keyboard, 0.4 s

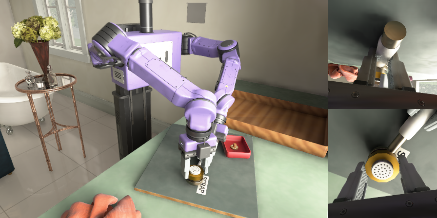R 96 442 498, 0 100 0, 94 0 33, 53. L 144 464 586, -32 74 -59, 88 0 -47, 23. Base. Camera 497, 0 43 90, 100 -1 0

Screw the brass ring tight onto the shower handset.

R> e47 x10 L> x8
